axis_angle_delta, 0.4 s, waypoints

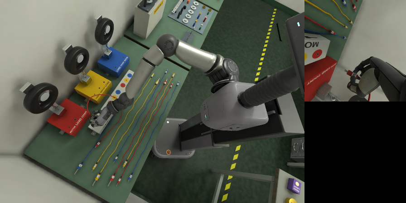R 654 30 167, 88 -13 -46, 16 99 2, 2, tips 14 28 90, 16 47 91, 5 38 52, -8 36 47. Base. Camera 474 205 891, -15 -36 -92, -99 -2 17

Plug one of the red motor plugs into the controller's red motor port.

position: 0.0 0.0 -4.8; rotation: 0.82 -0.55 0.16 1.6; gripper: 0.0; thumb: 0.1 0.8 -0.4; index: 0.2 -0.7 -0.4; middle: 0.0 0.0 0.0; ring: 0.0 0.0 0.0
